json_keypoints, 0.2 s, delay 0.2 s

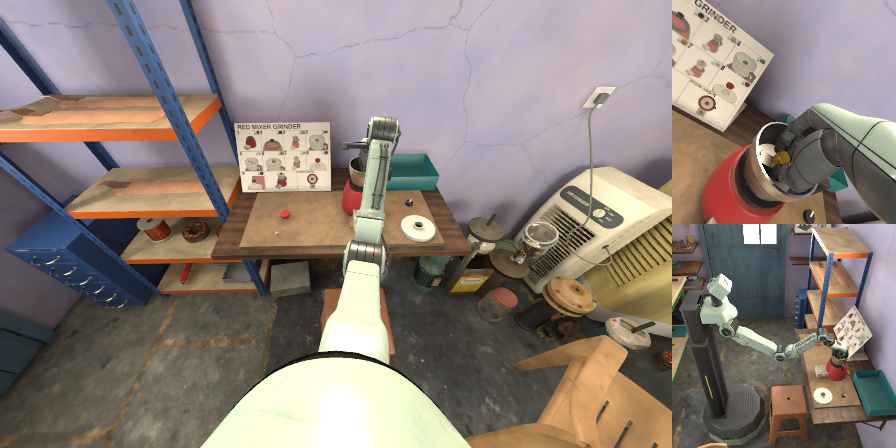R 845 -111 200, 13 0 -99, 99 -7 13, 17, tips 19 38 148, 31 74 150, 9 74 150, -14 49 72. Base. Head 0 46. Camera 111 0 665, 69 0 -72, 0 -100 0
{"arm": {"points": [830.0, -111.5, 318.8, 827.2, -109.7, 197.4, 863.7, -112.3, 202.1], "thumb": [19.1, 38.0, 148.3], "index": [30.9, 74.0, 149.8], "middle": [8.5, 74.0, 150.0], "ring": [-13.6, 49.2, 71.5]}, "base": [0.0, 0.0, 0.000], "head": [-0.001, 0.803]}

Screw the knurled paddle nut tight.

{"arm": {"points": [834.3, -99.8, 319.4, 838.1, -102.4, 199.0, 854.6, -116.5, 201.8], "thumb": [20.1, 45.7, 146.5], "index": [30.2, 69.9, 148.7], "middle": [8.2, 69.0, 147.8], "ring": [-13.6, 50.4, 68.0]}, "base": [-0.1, 0.0, 0.000], "head": [-0.004, 0.803]}
